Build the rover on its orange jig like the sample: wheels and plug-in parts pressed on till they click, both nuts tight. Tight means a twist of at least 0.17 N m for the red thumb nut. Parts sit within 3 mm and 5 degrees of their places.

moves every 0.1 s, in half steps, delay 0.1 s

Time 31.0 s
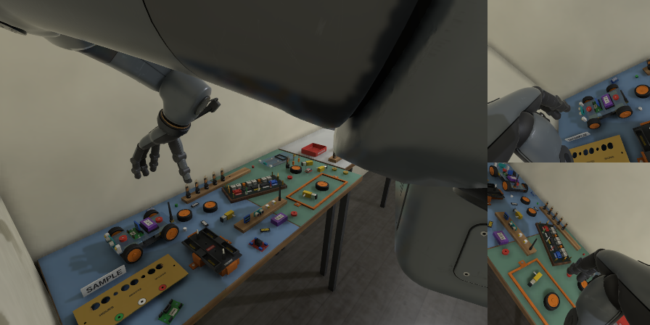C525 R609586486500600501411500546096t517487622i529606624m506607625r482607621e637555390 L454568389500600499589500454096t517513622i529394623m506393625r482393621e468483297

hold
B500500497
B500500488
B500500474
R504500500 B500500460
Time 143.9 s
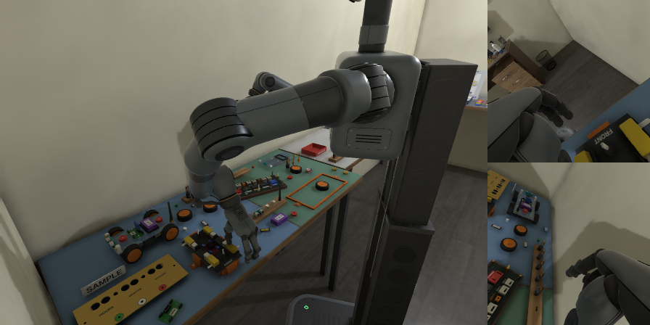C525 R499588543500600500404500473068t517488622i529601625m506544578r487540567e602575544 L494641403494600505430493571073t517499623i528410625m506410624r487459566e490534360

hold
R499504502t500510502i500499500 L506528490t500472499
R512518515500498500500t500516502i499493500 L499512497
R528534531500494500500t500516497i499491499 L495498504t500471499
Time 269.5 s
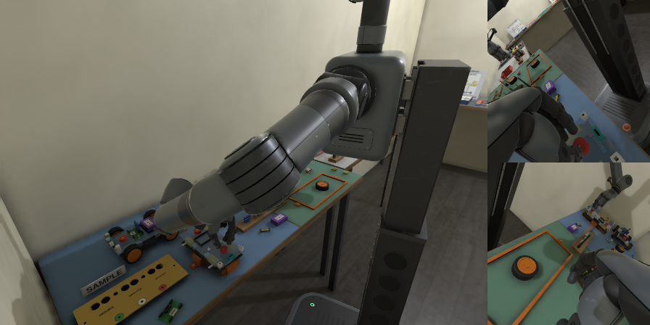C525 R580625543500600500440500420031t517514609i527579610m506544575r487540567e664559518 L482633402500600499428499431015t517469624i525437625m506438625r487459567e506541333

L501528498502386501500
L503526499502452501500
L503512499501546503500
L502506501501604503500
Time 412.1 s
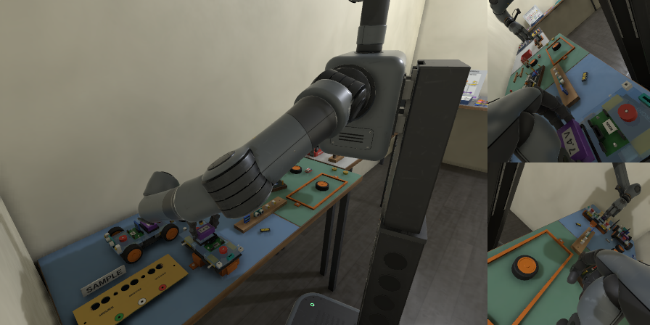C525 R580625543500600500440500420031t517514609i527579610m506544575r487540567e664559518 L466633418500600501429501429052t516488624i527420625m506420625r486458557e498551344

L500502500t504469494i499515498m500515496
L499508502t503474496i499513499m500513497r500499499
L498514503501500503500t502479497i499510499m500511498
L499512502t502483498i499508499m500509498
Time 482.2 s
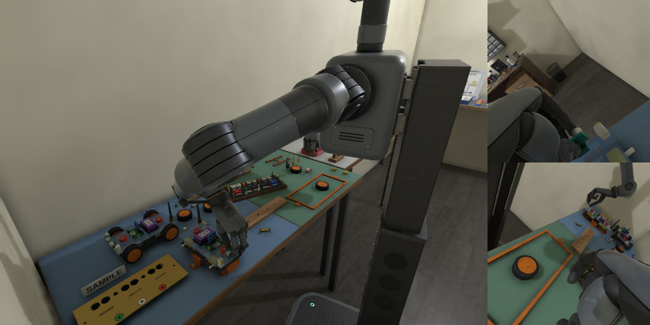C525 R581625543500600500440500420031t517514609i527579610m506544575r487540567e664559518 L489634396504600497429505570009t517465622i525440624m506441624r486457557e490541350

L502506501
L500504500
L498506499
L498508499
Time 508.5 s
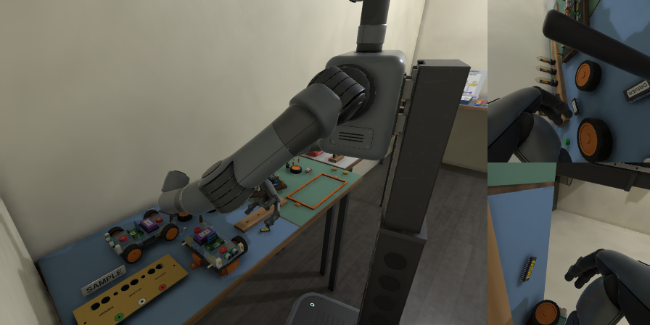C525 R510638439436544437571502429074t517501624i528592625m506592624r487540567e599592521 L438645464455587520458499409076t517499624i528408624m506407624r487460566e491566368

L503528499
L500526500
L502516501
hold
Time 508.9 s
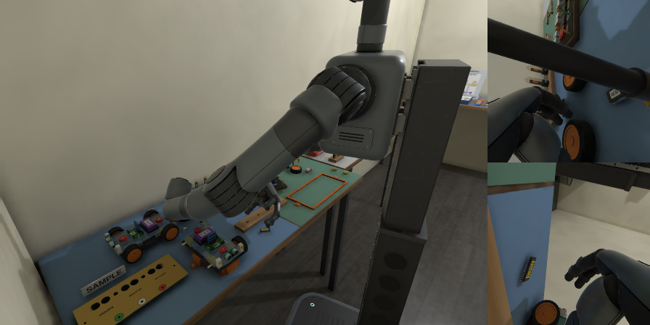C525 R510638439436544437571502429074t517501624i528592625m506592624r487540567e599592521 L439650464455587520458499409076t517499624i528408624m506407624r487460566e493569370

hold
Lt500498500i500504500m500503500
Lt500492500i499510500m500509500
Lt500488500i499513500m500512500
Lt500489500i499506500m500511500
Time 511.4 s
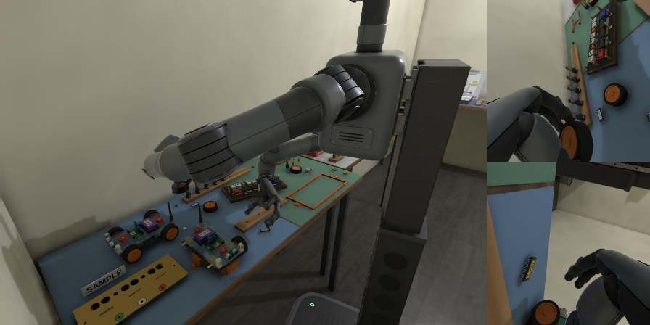C525 R510638439436544437571502429074t517501624i528592625m506592624r487540567e599592521 L441614456464593511468499405051t516488624i527421625m506420624r487458558e486543357

L512464451493478470500t504470494i499516498m500514497
L511476452495478471500t503478497i499512499m500510498r500499499
L512486454496478472500t502484498i499509499m500508499
L512492451496478472500t502488499i499508499m500506499
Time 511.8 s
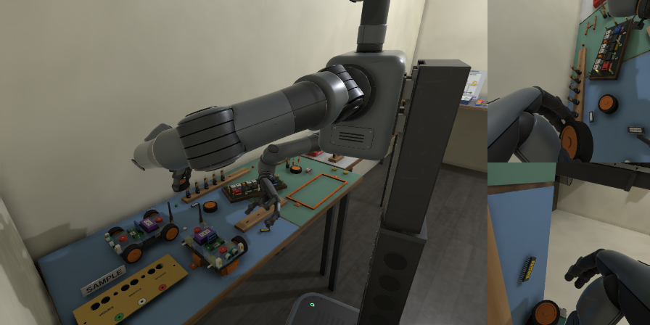C525 R510638439436544437571502429074t517501624i528592625m506592624r487540567e599592521 L445607446484599502484500401052t517489624i527420625m506420625r486457556e488534351

L513498449497478470500t501490499i499507499m500505499
L513504449497476470500t501484499i499509499m500507499r500501501
L513510449499476471500t502473496i499514498m500512497
L511512448502478471500t503461491i498520496m500518495
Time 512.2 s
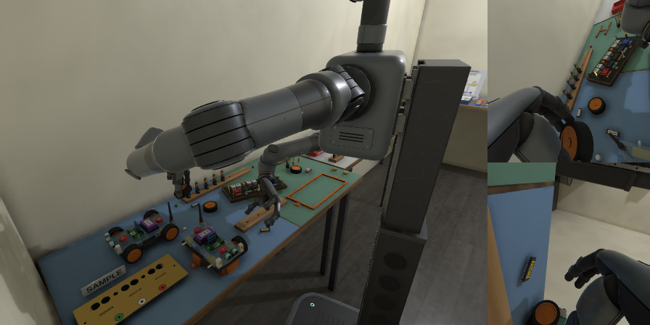C525 R510638439436544437571502429074t517501624i528592625m506592624r487540567e599592521 L448606435505600499502499400053t517490624i527420625m506420625r486457557e491531346

L511516448504478472500t504460490i498521496
L511518448504478472500t504461490m500518495
L514522447504478472500t504464491i498520496m500517495
L514524447506478471500t503468493i499517497m500515496r500500499
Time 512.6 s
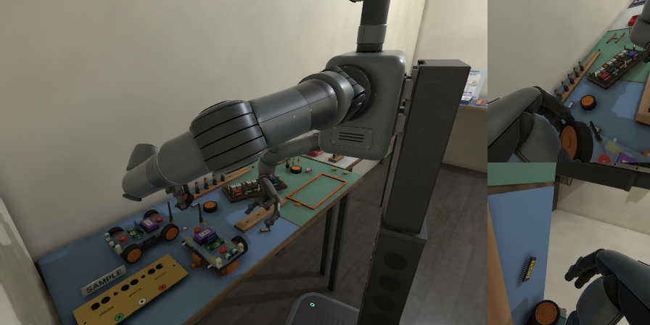C525 R510638439436544437571502429074t517501624i528592625m506592624r487540567e599592521 L452610424527596504518500402052t516488624i527420625m506420625r486458557e496530341

L514526447508478472500t503474495i499515498m500513497
L514528447508478472500t503479497i499512498m500510498
L514532447510478473500t502483498i499510499m500508498
L513534445510476473500t502485499i499509499m500507499
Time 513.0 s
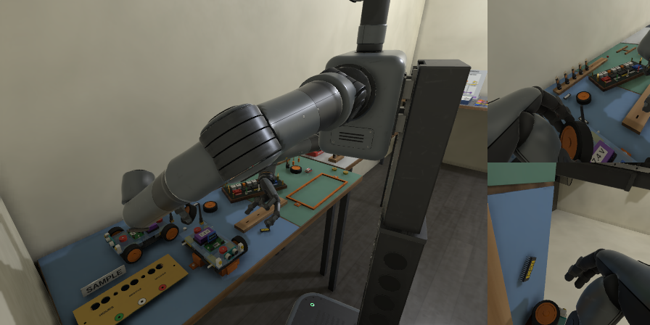C525 R510638439436544437571502429074t517501624i528592625m506592624r487540567e599592521 L455615413544588516534500406052t517489624i527420625m506420625r486458556e500531337

L515536446511476474500
L515540446513478475500t502478497i499511498m500509498
L517542447513478475500t502468494i499516497m500514496r500500501
L517544447515478476500t503463492i499518497m500516496
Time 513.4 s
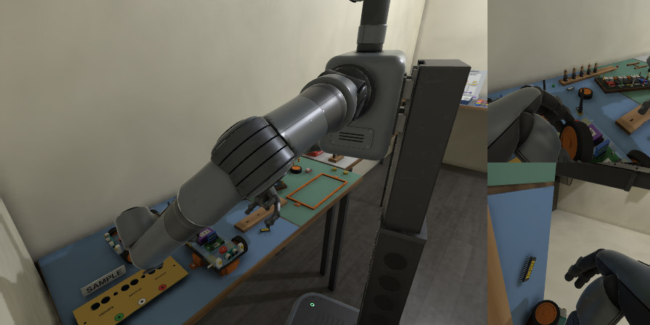C525 R510638439436544437571502429074t517501624i528592625m506592624r487540567e599592521 L459623401556576532550500413053t517490624i527421624m506421625r486458556e504535334

L517548447517478477500i499519497
L517554447517478477500t504465492i499518497
L517558447517478477500t504467493i499517497m500515496r500499499
L516562451517480480500t504470495i499516498m500514497
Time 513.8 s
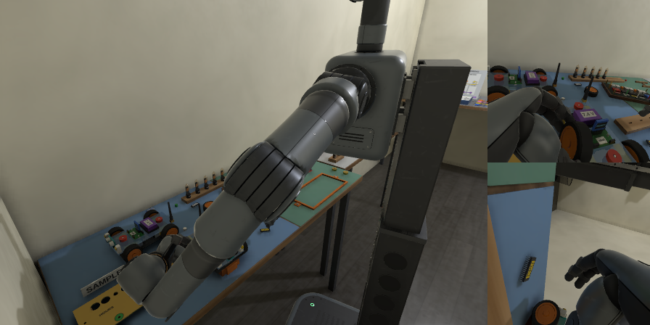C525 R510638439436544437571502429074t517501624i528592625m506592624r487540567e599592521 L462633390561561551564500423052t516489623i527421625m506421625r486458557e508544333

L514558466513486487500t503474496i499514498m500512497
L506546483507492493500t503477497i499512499m500510498
L504526493t502480498i499511499m500509499
Lt502482498i499510499m500508499
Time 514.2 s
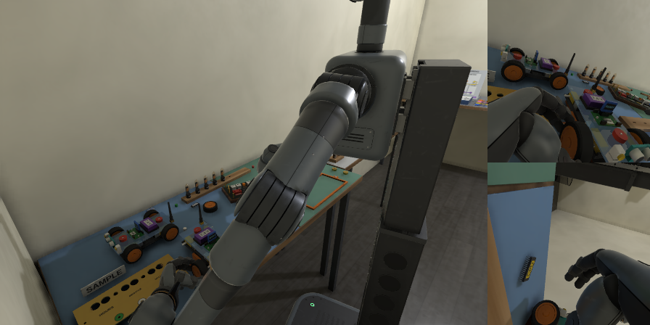C525 R510638439436544437571502429074t517501624i528592625m506592624r487540567e599592521 L464644384561550561571500429052t517489624i527420625m506420625r486457556e510558336

Lt502479497i499511498m500509498
Lt502475496i499513498m500511497
L499500502501500498500t503471495i499516498m500513497
L498504503503500495500t503469494m500514496
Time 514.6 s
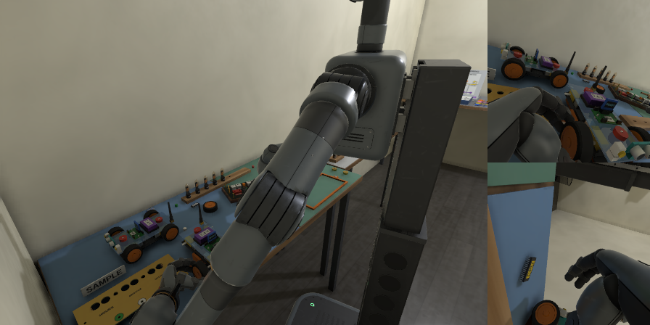C525 R510638439436544437571502429074t517501624i528592625m506592624r487540567e599592521 L465644384561550561571500429052t517489624i527420625m506420625r486457556e510558337

L499510509506500494500i499516497
L505512515506500494500t503470494i499516497
L510512518504502493500t502471495m500513497
L509506515
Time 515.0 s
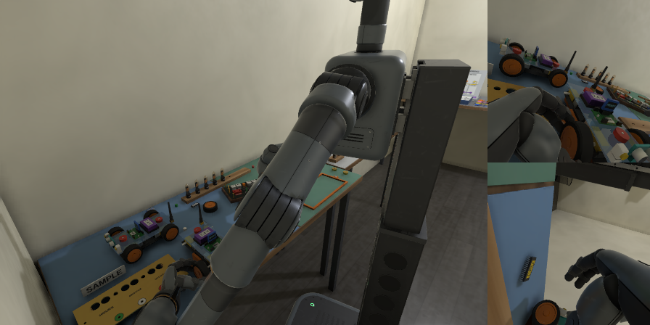C525 R510638439436544437571502429074t517501624i528592625m506592624r487540567e599592521 L465646386563545563571500429052t517489624i526421625m506421625r486457556e510562339

L506500509t502473496i499514498m500512497
L505498503t503475496i499513498m500511497
L506496501t503476497m500510498
L506496501t503477497i499512499
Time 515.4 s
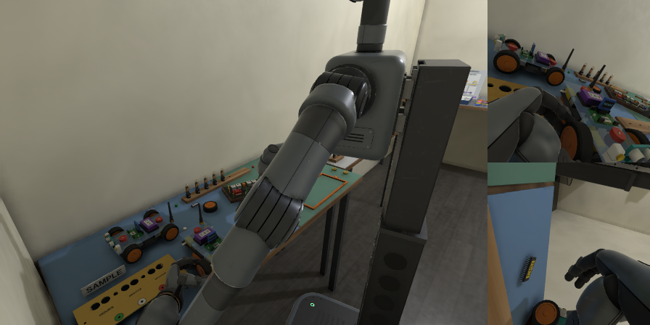C525 R510638439436544437571502429074t517501624i528592625m506592624r487540567e599592521 L467646388564544563570499429052t516489624i526421625m506421625r486457556e510563340

L506496501
L507498504t503474496i499513498m500511497
L506500506
L506502509
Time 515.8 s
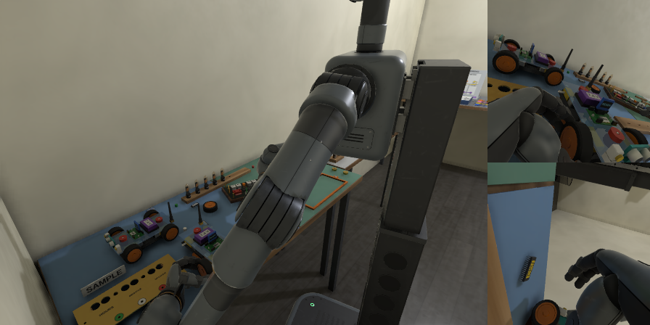C525 R510638439436544437571502429074t517501624i528592625m506592624r487540567e599592521 L467646388564545563570499429052t516489624i526421625m506421624r486457556e510562339

L507502511
Lt504472496i499514498m500512498
hold
Lt504471495
Lt504472495m500512497
hold
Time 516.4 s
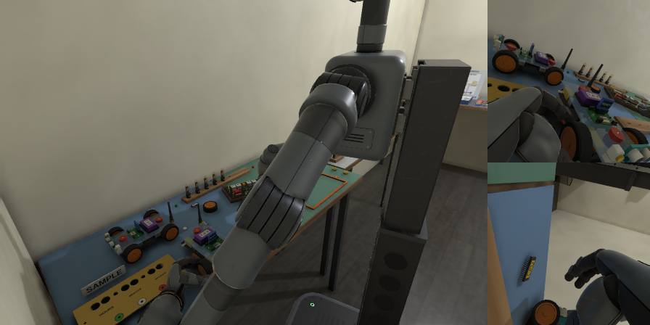C525 R509638439436544437571502429074t517501624i528592625m506592624r487540567e599592521 L468646388564545563570499429052t515490623i526421625m506421625r486457556e510562338

L501500506
L498500499
R501500503 L498500496500496500500t505473496i499513498m500511497
L500502493500492500500
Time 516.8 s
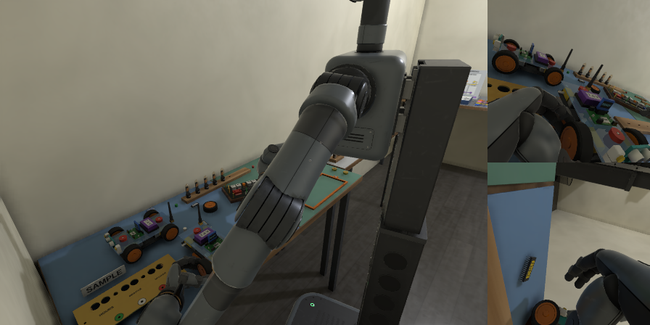C525 R510638439436544437571502429074t517501624i528592625m506592624r487540567e599592521 L467646388564544563570499429052t516490623i526421625m506421625r486457556e510562339

L503502492t503474496i499513498
hold
L500500500500498500500
hold
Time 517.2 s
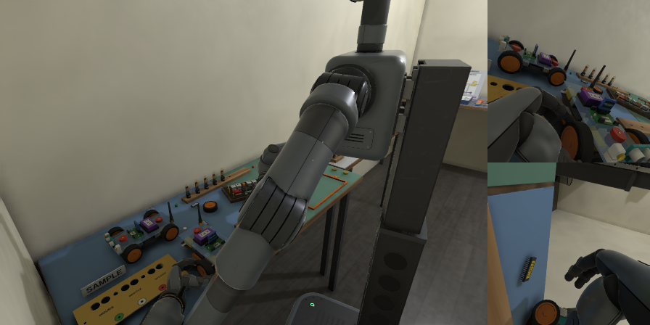C525 R510638439436544437571502429074t517501624i528592625m506592624r487540567e599592521 L467646387562544565573499431052t518490623i526421625m506421624r486457556e511562338

hold
L500498500501502498500
L503498499502502497500
hold
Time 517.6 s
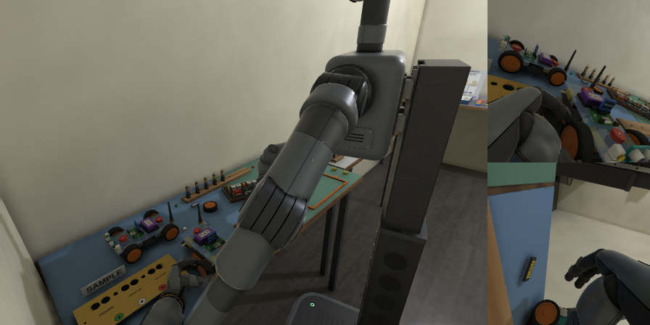C525 R510638439436544437571502429074t517501624i528592625m506592624r487540567e599592521 L467646387562544565573499431052t518490623i526421625m506421624r486457556e511562338

L503500502t501474496m500510498
L504500505
hold
L502500504
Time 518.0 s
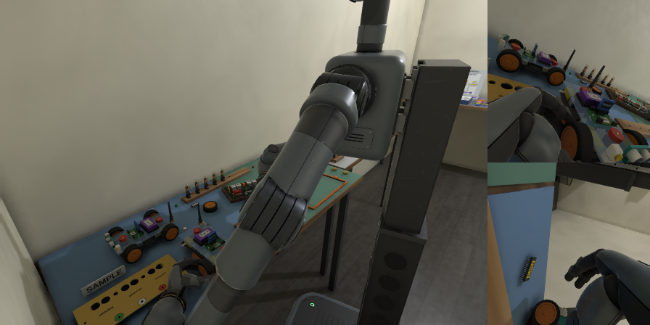C525 R510638439436544437571502429074t517501624i528592625m506592624r487540567e599592521 L468646388563543565573499431052t516490623i526421625m506421625r486457556e511562338

L504500505
L505500508t503475497
L506500509
Li499512499
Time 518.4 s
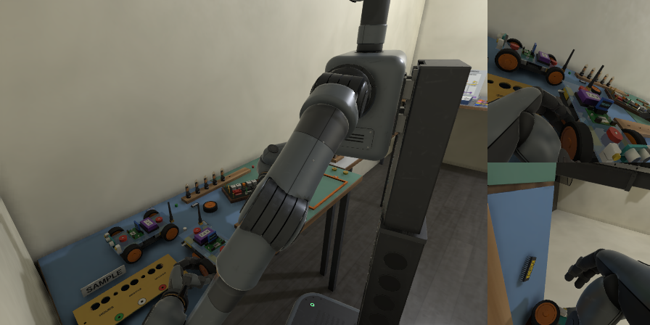C525 R510638439436544437571502429074t517501624i528592625m506592624r487540567e599592521 L469646389563543565572499431052t516490623i526421625m506421625r486457556e511562338

L501500503500500500500t502473496i499513498
Lt502472495m500511497
hold
Lt502472496
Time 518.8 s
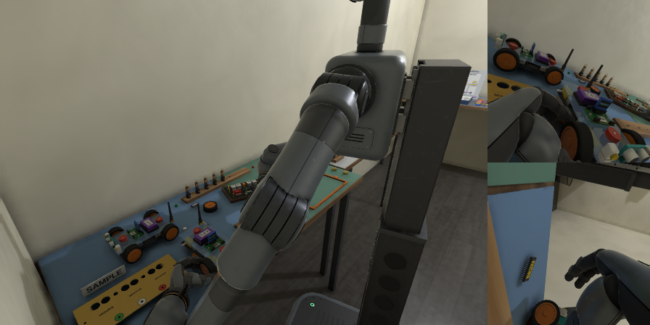C525 R510638439436544437571502429074t517501624i528592625m506592624r487540567e599592521 L469646389563543565572499431052t516490624i526421625m506421625r486457556e512562338

L502500504500498500500
L506500506
L511502509496498495500t503473496
L514504511490496489500
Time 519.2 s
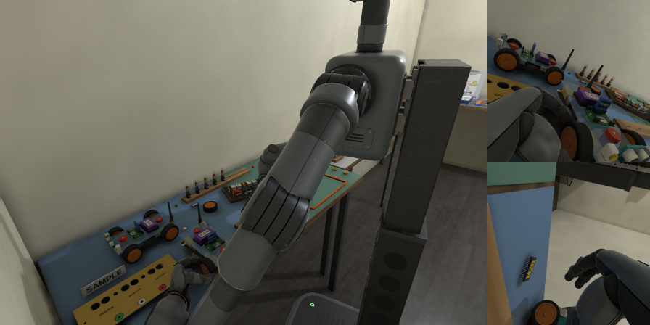C525 R510638439436544437571502429074t517501624i528592625m506592624r487540567e599592521 L469646389562543566573498432052t515490624i526421625m506421624r486457556e512561337

L515506514488498485500
L514506516490500486500
L516506517498502496500t504472496i499513498
L516506517507502507500t505471495
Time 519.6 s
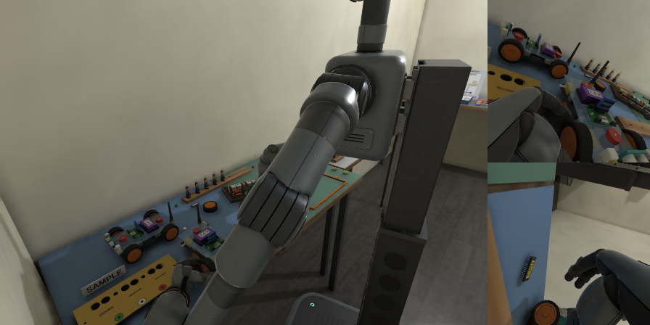C525 R509638439436544437571502429074t517501624i528592625m506592624r487540567e599592521 L470646389564542564574487434052t515490623i526422624m506422624r486457556e511558336

L517506518511500512500t503470495i499514498m500512497
L519504519511500512500t503468494i499515498m500513497
L517504518507502507500t503466494i499516498m500514497
L517506518
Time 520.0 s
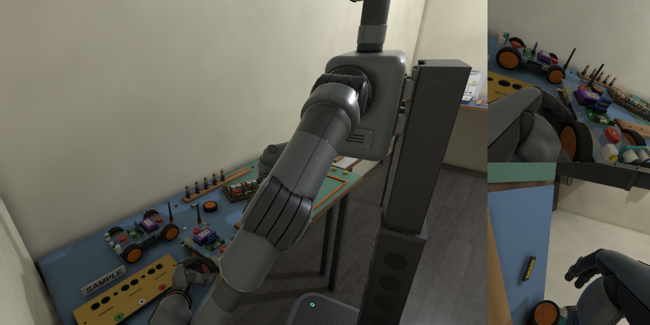C525 R509638438436544437571502429074t517501624i528592625m506592624r487540567e599592521 L470646389561543567575498433052t515490623i526422624m506422624r486457556e513560335

hold
L517506518503500499500t503468494i499515497m500513497
Lt503469495i499514498
Lt503470495m500512497
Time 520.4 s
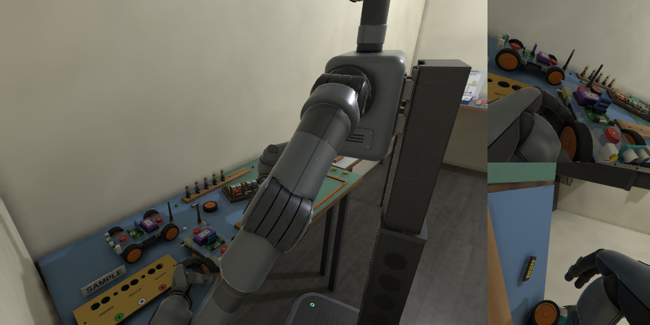C525 R509638439436544437571502429074t517501624i528592625m506592624r487540567e599592521 L470646389561543567575499433052t515490623i526422624m506422624r486457556e513560336

L517506518498502499500t503471495i499513498
L518508521494502491500t503471496m500511498
L518508523488502485500
L520510522495502492500
